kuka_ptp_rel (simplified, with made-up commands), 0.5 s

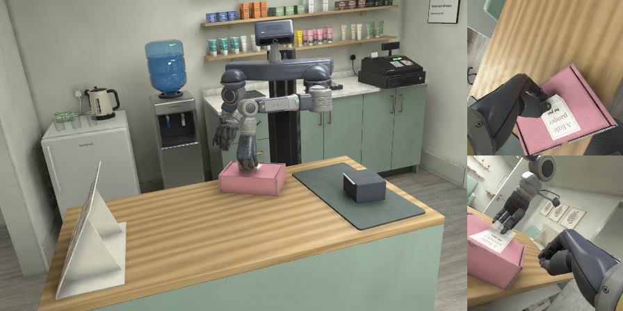R joints 97 19 -130 139 -35 -60 41, 441 -133 993, 71 1 -70, 70 1 71, 0, tips 14 41 123, 22 50 126, 4 49 125, -13 51 122, -28 53 109. L joints 6 96 -90 58 86 -85 56, 560 -9 959, -42 -4 -91, -91 -4 42, 0, tips 14 -41 125, 20 -50 126, 4 -52 123, -13 -47 122, -28 -49 109. Torso joints 529. Base. Camera 1919 463 1555, -87 -34 -35, -33 94 -8

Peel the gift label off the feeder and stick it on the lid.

R: PTP_REL {A1 -14.13, A2 -27.53, A3 8.80, A4 -18.06, A5 -17.40, A6 7.56, A7 -6.22}
R: GRIP(0.5)
L: PTP_REL {A1 -0.08, A2 0.62, A3 -1.18, A4 0.09, A5 1.07, A6 0.64, A7 0.19}
L: SET_thumb({thumb_x 2.6, thumb_y -12.1, thumb_z -11.1})
L: SET_index({index_x -1.5, index_y 8.1, index_z -5.0})
L: SET_middle({middle_x 0.0, middle_y 4.0, middle_z -2.0})
